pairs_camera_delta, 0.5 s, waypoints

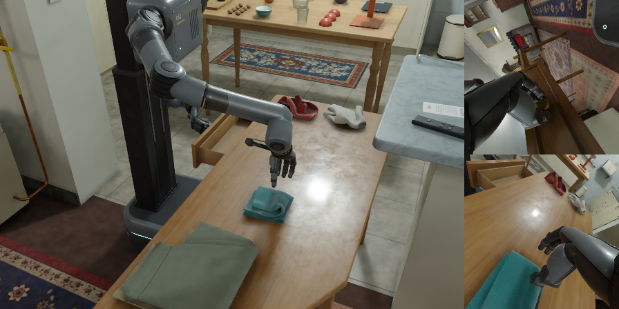R 146 74 1405, -5 89 45, 39 -40 83, 53, tips 16 12 124, 27 82 124, 6 82 124, -16 82 121. L -95 -113 1968, 87 46 -17, 42 -52 75, 14, tips 16 -28 123, 25 -63 125, 6 -54 125, -13 -53 121. Base. Camera 1657, -1 -82 -57

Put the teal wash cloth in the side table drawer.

R: position x=+0 y=+0 z=+0 grip=+1 thumb thumb_x=+0 thumb_y=+0 thumb_z=+0 index index_x=+0 index_y=+0 index_z=+0 middle middle_x=+0 middle_y=+0 middle_z=+0 ring ring_x=+0 ring_y=+0 ring_z=+0 | L: position x=-16 y=-1 z=+5 rotation rx=+0.1 ry=-0.2 rz=+0.3 grip=-14 thumb thumb_x=+5 thumb_y=-32 thumb_z=-12 index index_x=-2 index_y=+19 index_z=-7 middle middle_x=+0 middle_y=+11 middle_z=-5 ring ring_x=-1 ring_y=-1 ring_z=+0 | base forward=+0 left=+0 turn_left=+0.0
